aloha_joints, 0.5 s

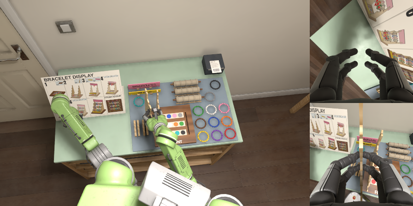R joints -51 -27 94 65 22 -100 131, 444 193 287, 59 48 -65, 62 -78 -1, 0, tips 19 -7 146, 18 8 146, -18 7 146, -18 -8 146. L joints 59 -1 76 39 115 154 -132, 321 595 124, 0 0 -100, 99 -15 0, 18, tips 18 17 146, 18 -17 147, -18 -17 147, -18 17 147. Torso joints 670. Base. Camera -11 29 1474, 40 13 -91, 32 -95 1
[1.026, -0.012, 1.332, 0.687, 2.011, 2.680, -2.312, 0.14, 0.018, 0.017, 0.146, 0.018, -0.017, 0.147, -0.018, -0.017, 0.147, -0.018, 0.017, 0.147, -0.894, -0.473, 1.637, 1.143, 0.378, -1.748, 2.281, 0.00, 0.019, -0.007, 0.146, 0.018, 0.008, 0.146, -0.018, 0.007, 0.146, -0.018, -0.008, 0.146, 0.670, 0.000, 0.000, 0.000]

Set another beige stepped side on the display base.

[1.025, -0.013, 1.350, 0.666, 2.020, 2.670, -2.303, 0.15, 0.018, 0.017, 0.146, 0.018, -0.017, 0.147, -0.018, -0.017, 0.147, -0.018, 0.017, 0.147, -0.814, -0.522, 1.684, 1.399, 0.649, -2.180, 2.506, 0.00, 0.019, 0.020, 0.129, 0.018, -0.030, 0.120, -0.018, -0.030, 0.120, -0.018, 0.025, 0.125, 0.668, 0.000, 0.000, 0.000]
